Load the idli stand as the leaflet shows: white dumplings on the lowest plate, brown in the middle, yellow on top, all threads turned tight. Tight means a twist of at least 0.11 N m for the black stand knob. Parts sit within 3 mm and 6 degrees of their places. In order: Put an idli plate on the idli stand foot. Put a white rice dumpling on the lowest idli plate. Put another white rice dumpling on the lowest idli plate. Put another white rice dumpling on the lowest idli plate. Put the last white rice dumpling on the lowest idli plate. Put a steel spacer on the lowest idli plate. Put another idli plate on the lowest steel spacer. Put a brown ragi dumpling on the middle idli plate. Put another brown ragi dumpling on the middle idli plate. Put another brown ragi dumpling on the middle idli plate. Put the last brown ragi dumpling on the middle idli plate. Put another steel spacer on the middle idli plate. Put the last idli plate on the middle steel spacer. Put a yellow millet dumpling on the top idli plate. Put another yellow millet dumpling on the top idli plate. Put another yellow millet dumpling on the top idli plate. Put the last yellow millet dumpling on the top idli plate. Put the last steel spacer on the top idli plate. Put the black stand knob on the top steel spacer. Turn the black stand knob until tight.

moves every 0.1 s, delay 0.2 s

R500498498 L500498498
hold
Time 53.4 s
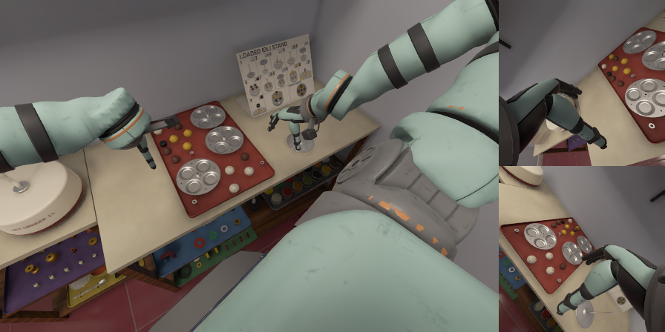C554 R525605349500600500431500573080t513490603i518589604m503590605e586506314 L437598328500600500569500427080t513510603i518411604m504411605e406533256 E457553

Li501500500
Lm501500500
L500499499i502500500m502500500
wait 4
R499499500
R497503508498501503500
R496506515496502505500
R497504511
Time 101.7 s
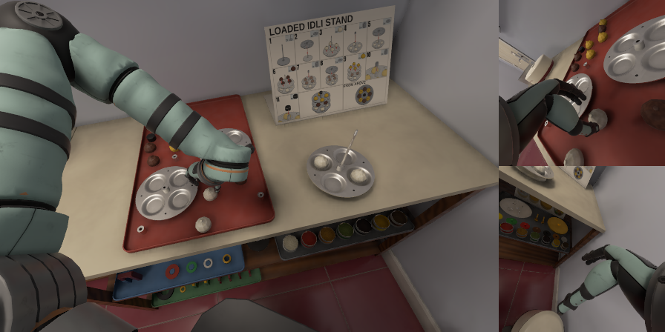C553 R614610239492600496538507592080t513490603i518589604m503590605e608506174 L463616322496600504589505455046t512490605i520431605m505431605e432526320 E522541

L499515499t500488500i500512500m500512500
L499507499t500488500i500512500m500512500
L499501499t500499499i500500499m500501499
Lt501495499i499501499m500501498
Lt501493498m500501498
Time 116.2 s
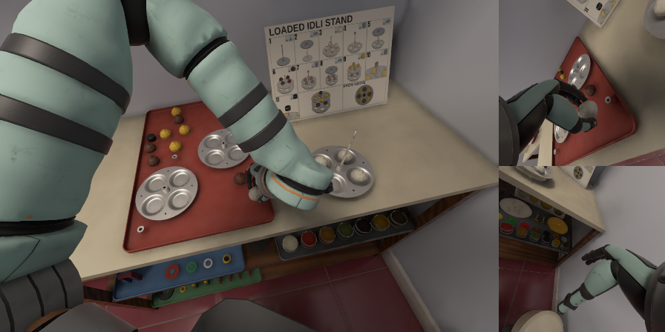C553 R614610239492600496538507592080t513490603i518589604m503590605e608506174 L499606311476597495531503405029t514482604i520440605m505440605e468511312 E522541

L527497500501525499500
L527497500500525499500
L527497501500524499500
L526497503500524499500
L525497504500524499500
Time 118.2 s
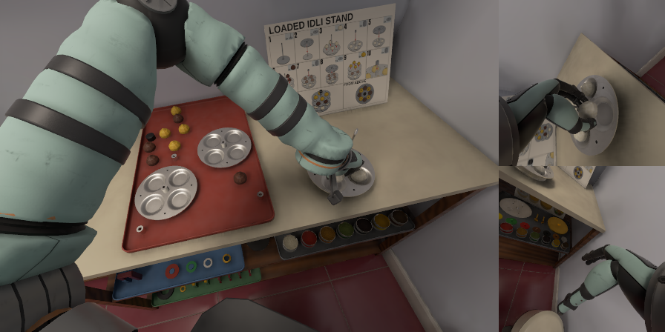C553 R613609238492600496538507592080t513490603i518589604m503590605e607506174 L546610323494597523407503464029t513482604i520440605m505441605e470520314 E522541

hold
L499507499
L499514499
L499513499
L499510499t501497500m500502500
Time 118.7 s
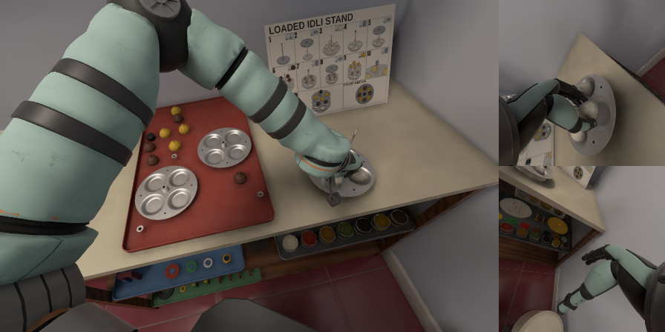C553 R613609239492600496538507592080t513490603i518589604m503590605e607506174 L546614323494597523407503463029t513482605i520440605m505440605e471523315 E522541

L498505499t500499500i500501500m500501500
Lt500501500i500499500m500499500
Lt500501500i500498500
L499498500t500502500i500498500m500498500
Li500498500m500498500
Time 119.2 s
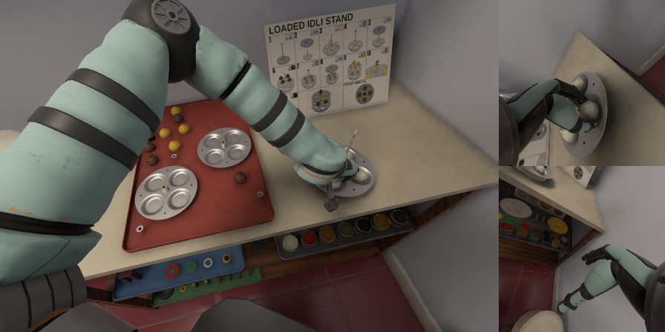C553 R613609239492600496538507592080t513490603i518589604m503590605e607506174 L545617323494597523407503463032t513484605i520439605m506439605e471525316 E522541

hold
hold
L499498499t500502500i500498500m500498500
L499497499
L499495499i500498500
L499493500t500502500i500497500m500498500
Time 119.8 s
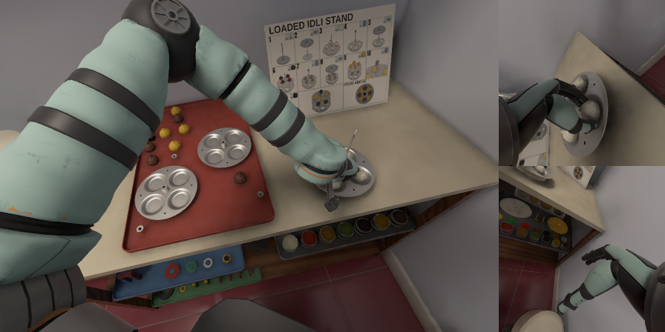C553 R613609239492600496538507592080t513490603i518589604m503590605e607506174 L546616323494597523407503464038t513486605i521436606m506436605e471525316 E522541

L499493500m500498500
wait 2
L499498499
hold
Li499500500
hold
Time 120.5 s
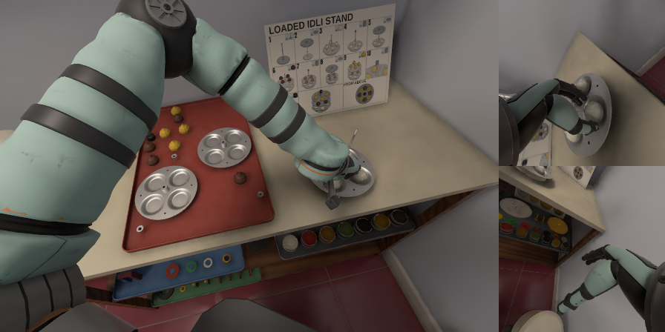C553 R613609239492600496538507592080t513490603i518589604m503590605e607506174 L546614323494597523407503464042t513488605i520433606m506434605e471523315 E522541

L498492499
L498482499
L491478497499495500500t500495500i500505500m500505500
L478481492499487499500
L468487490498482499500t500495500i500505500m500505500
L463494491498479499500i500501500m500501500
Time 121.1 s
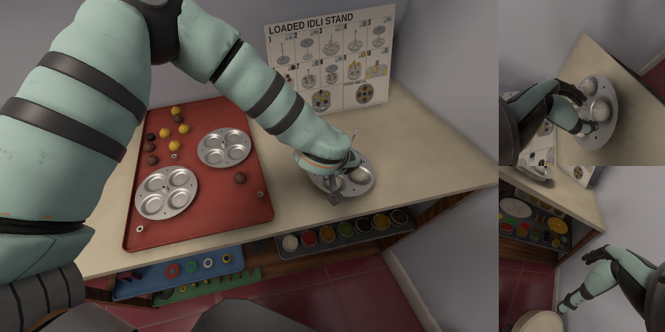C553 R613609239492600496538507592080t513490603i518589604m503590605e607506174 L541607322493597522411503455036t513485605i520436606m506437605e467517314 E522541

L461499493498477500500t500494498i500503499m500503499
L460501495498477500500t500499500i500501500m500501500
L461502498498477499500t500495499i500503499m500503499
L461503502498476499500t500501500i500501500m500500501
L461504505498476499500t500498500i500501500m500501500
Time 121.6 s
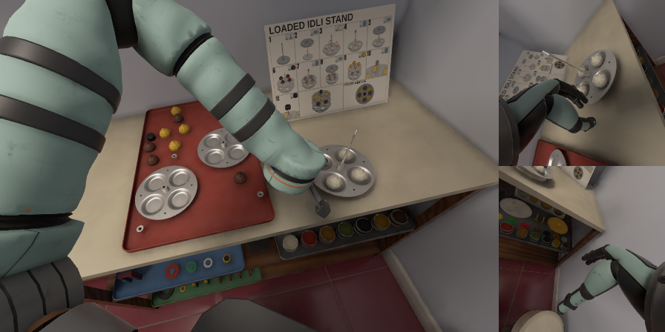C553 R613609239492600496538507592080t513490603i518589604m503590605e607506174 L523606318488598514433503426028t513481604i520439605m506440605e461513314 E522541

L462503508499476499500t500502500m500499500
L462503512499476499500
L463503515499477498500
L463503517499477498500
L462502518500477499500
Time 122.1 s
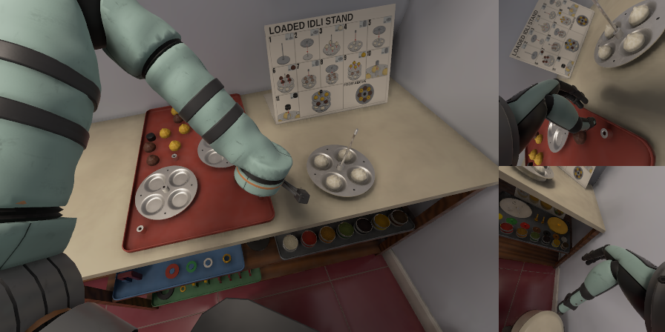C553 R613609239492600496538507592080t513490603i518589604m503590605e607506174 L501608324488599505476502403028t513481604i520441605m506440605e449514317 E522541

L462502520500477499500
L462501521500476498500
L462500522500477498500
L461500522500477498500
L461499521501477498500
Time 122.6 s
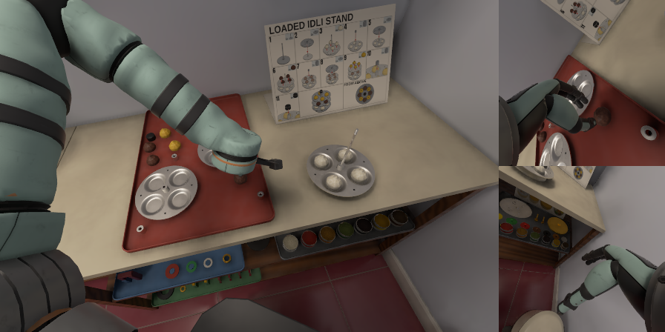C553 R614609239492600496538507592080t513490603i518589604m503590605e607506174 L480610335491600499521501402028t513481604i520441605m506440605e434516317 E522541

L460499520501477498500
L458498520501477499500
L457497519502477499500
L457496517502477498500
L456496515502478498500
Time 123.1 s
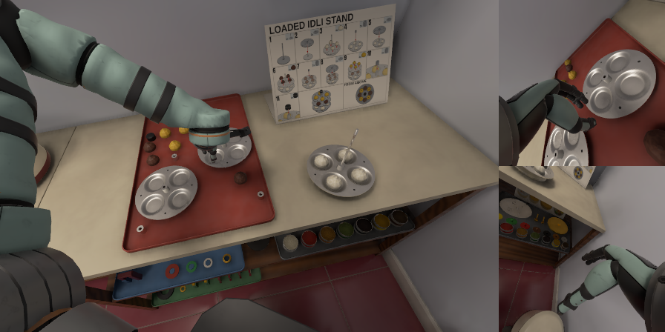C553 R614609239492600496538507592080t513490603i518589604m503590605e607506174 L458610346496600497561500421028t513481604i520441605m506440605e419518313 E522541

L455497514502478499500e475508491
L455499513502478499500e478510492
L461505510502482499500
L472512507502487500500
L483512504501492500500
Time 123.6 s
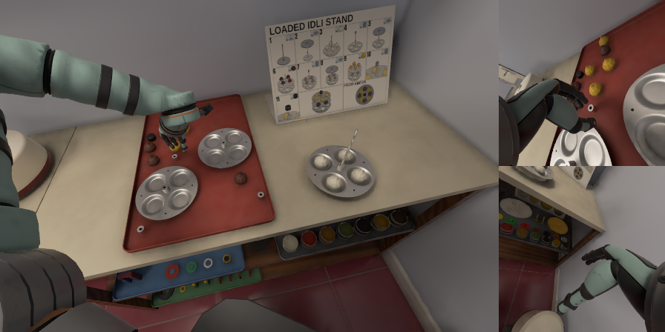C553 R614610239492600496538507592080t513490603i518589604m503590605e608506174 L435610354500600499587499451028t513481604i520441605m506440605e406522308 E522541

hold
hold
hold
hold
hold
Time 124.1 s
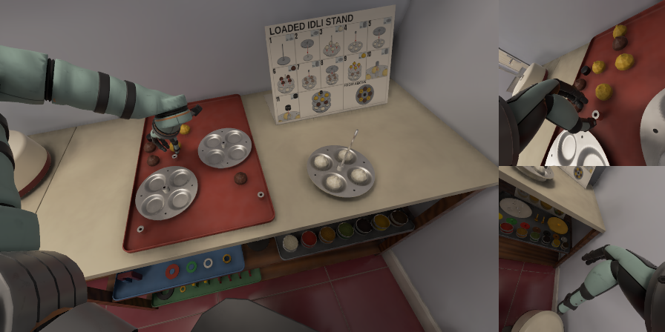C553 R614610239492600496538507592080t513490603i518589604m503590605e608506174 L431614355500600500591500458028t513481604i520441605m506440605e406524309 E522541

hold
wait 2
L499509499500499500500
L499519499t500498500i500502500m500502500
L499519500t500496500i500504500m500504500
L499514500
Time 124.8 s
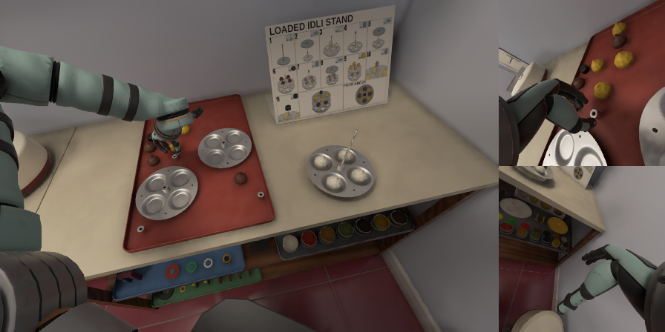C553 R614610239492600496538507592080t513490603i518589604m503590605e608506174 L431618356500600500591500459028t513481604i520441605m506440605e407526310 E522541

L499507499t500496500i500504500m500504500
Li500504500m500504500
Lt500497500i500504500m500504500
L500498499t500497500i500504500m500504500
Lt500497500i500504500m500504500
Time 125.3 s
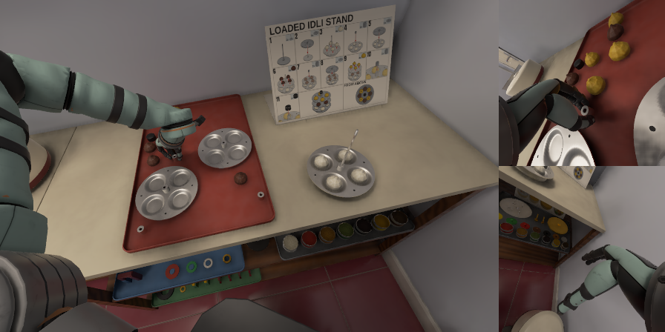C553 R614609239492600496538507592080t513490603i518589604m503590605e608506174 L430623356500600500591500458016t513476604i520447605m506447605e408529312 E522541

Lt500497500i500505500m500504500
Lt500501500i501500500m500505500
Lt500498500i500501500m500501500
Lt500493498i499502499m500501499
Lt500494499m500500499
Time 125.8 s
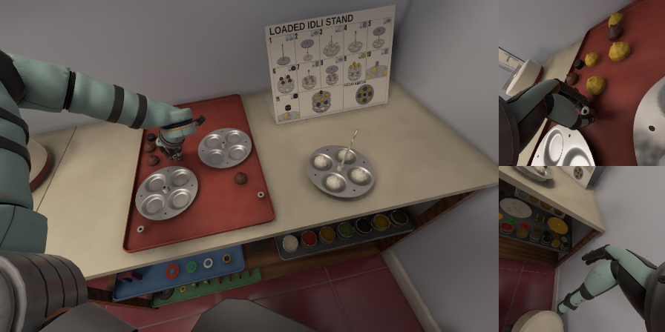C553 R614610239492600496538507592080t513490603i518589604m503590605e608506174 L431622356500600500591500458012t513475605i520450605m506451606e408529312 E522541

Li500503499m500502499
hold
hold
Lt500495499
hold
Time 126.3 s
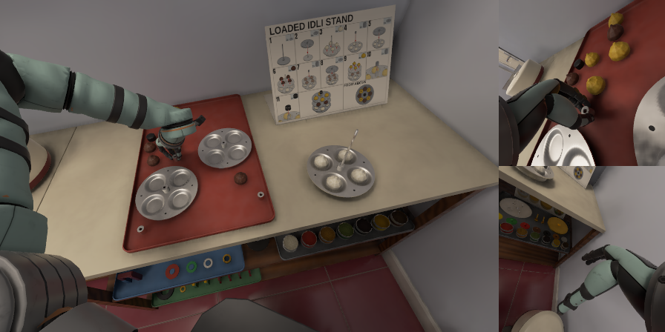C553 R614609239492600496538507592080t513490603i518589604m503590605e608506174 L431622356500600500591500458010t513474604i521451605m506450605e408529312 E522541

hold
L499488499m499503499
L501477499500501500500
L510470497500503500500
L522466496500506500500t501495499
L536468494500510500500t501494498i499503499m500504498
L548473492500513500500t501493498i499504499
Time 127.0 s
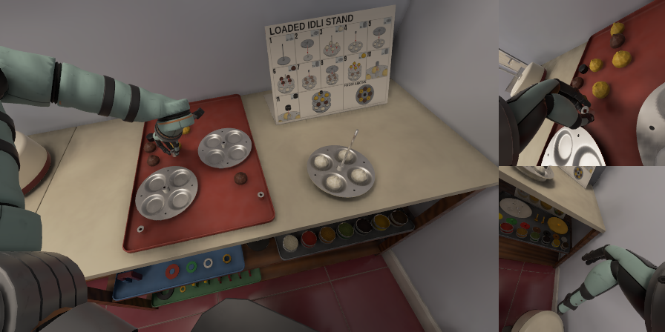C553 R614609239492600496538507592080t513490603i518589604m503590605e608506174 L434612355500600500590500455010t513473604i521451605m505450605e407523309 E522541

L555477491500514500500
R500499499 L557480491500515500500
L556482491500516500500t500493498
L555483490499516500500
L556483490499515499500
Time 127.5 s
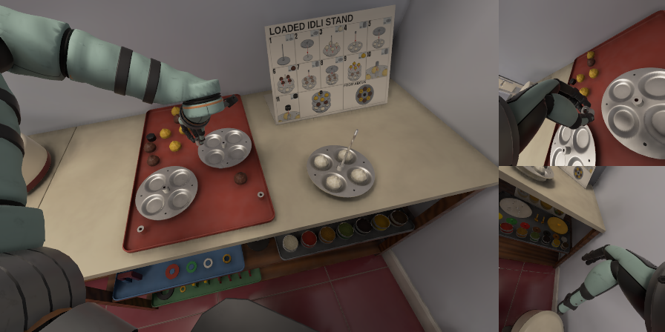C553 R614610239492600496538507592080t513490603i518589604m503590605e608506174 L459600352500600501577500436009t513473604i520451605m505451605e418517312 E522541

L556483490500515499500
L556482490500516499500
L555482490500516499500
L555482490500516499500
L555482489500515499500
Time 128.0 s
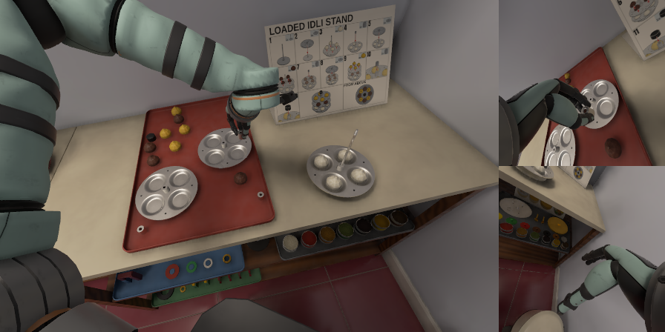C553 R614610239492600496538507592080t513490603i518589604m503590605e608506174 L493591346500600500552500414009t513473604i520451605m505451605e442511315 E522541

L555481489500515499500
L554480489500515499500
L554479489500514499500
L554479489500513499500
L552481490500513499500
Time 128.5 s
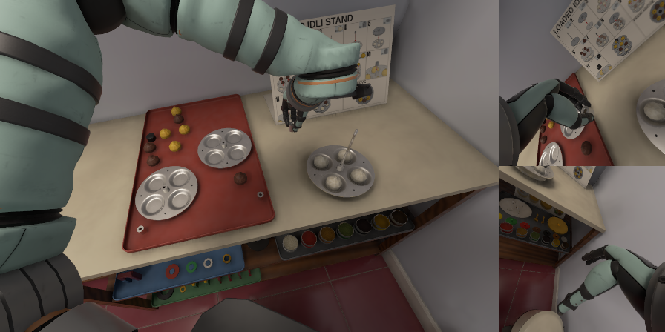C553 R614610239492600496538507592080t513490603i518589604m503590605e607506174 L524581340500600499526499403009t513473604i520451605m505451605e463508312 E522541

L549485490500512498500
L539495492501509498500
L526505495501506499500
L512505498
L502501500500501499500
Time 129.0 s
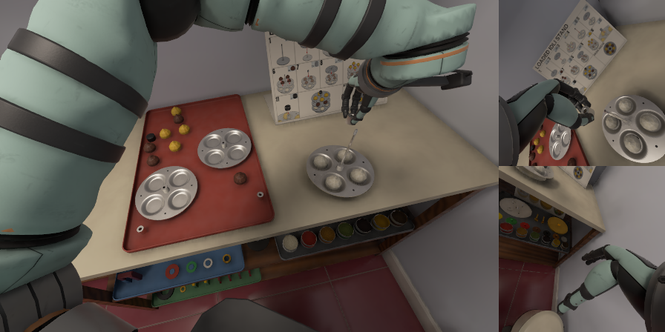C553 R613610239492600496538507592080t513490603i518589604m503590605e607506174 L550575335500600499505499400009t513473604i520451605m505451605e480511306 E522541

hold
hold
hold
hold
L498498500
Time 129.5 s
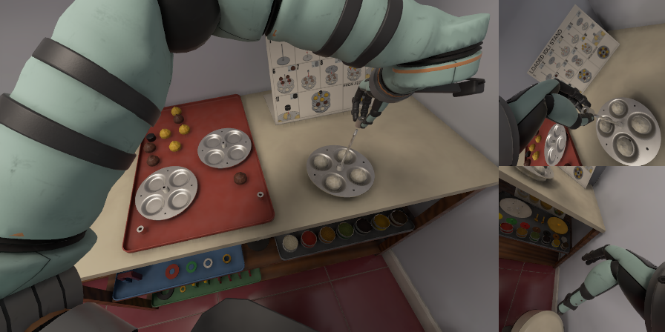C553 R613610239492600496538507592080t513490603i518589604m503590605e607506174 L552577335500600499503499400009t513473604i520451605m505451605e480512306 E522541

L497498500
hold
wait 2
L499501499501500499500t499493498m500503499
L498504499501500498500
L498506499
